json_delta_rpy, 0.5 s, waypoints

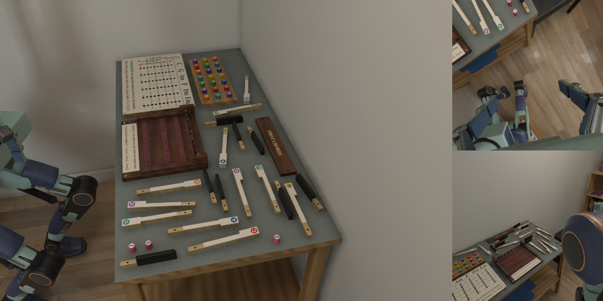R 313 -279 210, 0 0 -100, 0 -100 0, 138. Base. Camera 869 -851 839, -6 75 -66, 100 7 -1

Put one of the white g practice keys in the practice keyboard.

{"arm": {"position": {"x": 1.0, "y": 0.9, "z": -0.3}, "rotation": {"roll": -0.2, "pitch": 0.3, "yaw": 0.0}}, "base": {"forward": 103.9, "left": 54.3, "turn_left": 12.9}}
